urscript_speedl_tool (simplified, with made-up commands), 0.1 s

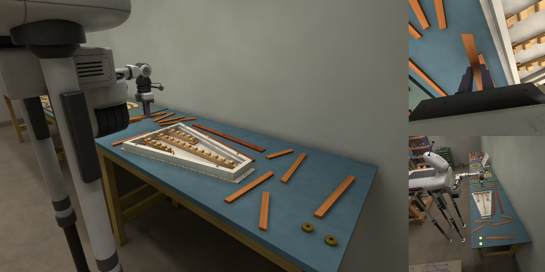R -297 364 1144, 0 100 0, 58 1 -81, 18. Base. Camera 468, 0 39 92, 100 1 0

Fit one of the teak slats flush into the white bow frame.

speedl(in_tool([0.068, 0.249, 0.000, -0.02, -0.03, -0.17]), a=5)
rq_move(255)
set_base([0.000, 0.000, 0.00])
